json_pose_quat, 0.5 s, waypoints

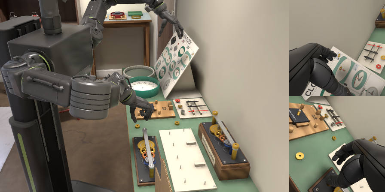R 367 35 91, 2 0 -100, 72 69 1, 32, tips 13 17 105, 20 62 106, 5 61 105, -8 34 54, -18 33 48. L 380 424 313, 0 0 -100, -100 0 0, 81, tips 13 10 103, 18 -89 104, 3 -90 105, -11 -90 102, -24 -88 86. Base. Camera 674 -824 694, -28 83 -48, 95 32 0
{"right": {"position": [0.367, 0.035, 0.091], "rotation": [0.011, 0.393, 0.919, 0.002], "gripper": 0.032, "thumb": [0.013, 0.017, 0.105], "index": [0.020, 0.062, 0.106], "middle": [0.005, 0.061, 0.105], "ring": [-0.008, 0.034, 0.054], "little": [-0.018, 0.033, 0.048]}, "left": {"position": [0.380, 0.424, 0.313], "rotation": [0.002, 0.707, -0.707, 0.000], "gripper": 0.081, "thumb": [0.013, 0.010, 0.103], "index": [0.018, -0.089, 0.104], "middle": [0.003, -0.090, 0.105], "ring": [-0.011, -0.090, 0.102], "little": [-0.024, -0.088, 0.086]}, "base": [0.000, 0.000, 0.000]}

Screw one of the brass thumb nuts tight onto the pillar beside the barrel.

{"right": {"position": [0.330, 0.098, 0.045], "rotation": [0.000, 0.317, 0.948, -0.003], "ring": [-0.008, 0.034, 0.055], "little": [-0.017, 0.033, 0.050]}, "left": {"position": [0.379, 0.425, 0.313], "rotation": [0.001, 0.707, -0.707, 0.000]}}
